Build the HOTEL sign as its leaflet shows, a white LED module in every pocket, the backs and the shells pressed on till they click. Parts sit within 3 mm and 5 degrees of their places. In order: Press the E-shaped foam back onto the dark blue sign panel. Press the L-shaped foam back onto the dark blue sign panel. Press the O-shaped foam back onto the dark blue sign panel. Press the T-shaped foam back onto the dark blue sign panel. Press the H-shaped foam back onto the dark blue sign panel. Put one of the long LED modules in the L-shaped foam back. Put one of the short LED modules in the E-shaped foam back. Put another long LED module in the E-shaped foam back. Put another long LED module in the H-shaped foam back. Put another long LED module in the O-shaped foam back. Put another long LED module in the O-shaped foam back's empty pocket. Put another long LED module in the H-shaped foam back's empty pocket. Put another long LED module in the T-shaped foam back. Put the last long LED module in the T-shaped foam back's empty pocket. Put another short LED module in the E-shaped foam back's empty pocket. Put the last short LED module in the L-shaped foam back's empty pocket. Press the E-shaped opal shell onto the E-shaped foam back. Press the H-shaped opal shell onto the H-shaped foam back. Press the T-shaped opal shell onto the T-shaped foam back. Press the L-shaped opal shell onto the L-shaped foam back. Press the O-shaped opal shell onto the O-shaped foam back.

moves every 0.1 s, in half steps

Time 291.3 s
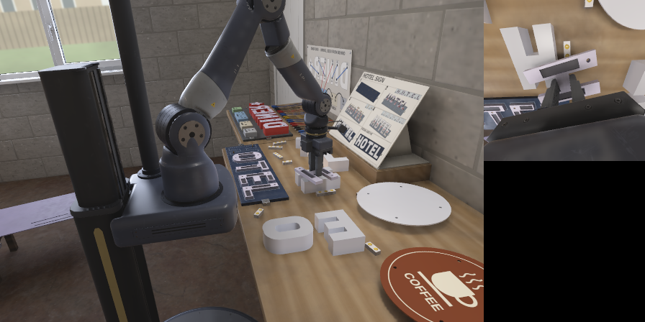C522 R544613495500600500541500409023e505484471

R448502595502468499500
R448506595503468501500
R448508595501466502500
R448508598500466500500
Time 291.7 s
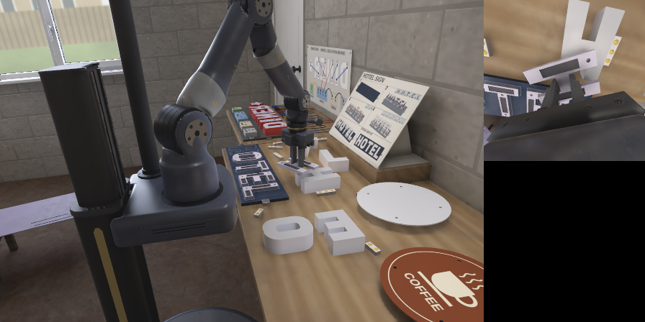C522 R533614516500600500562500421023e499486483

R448508595500468500500
R448508595503468501500
R448508595503468501500
R448508598501466502500
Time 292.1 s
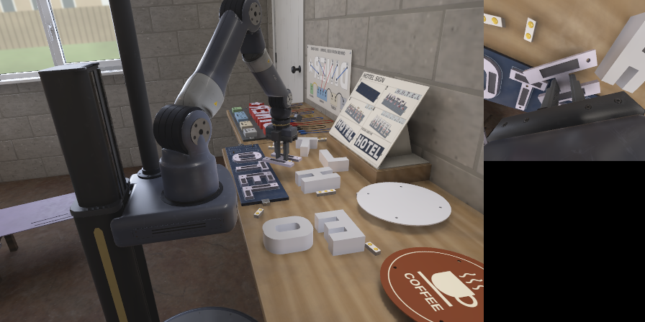C522 R521616538500600500579500439023e493491495

R448508598500466500500
R449508592502468499500
R448508595503468501500
R448508595501468502500
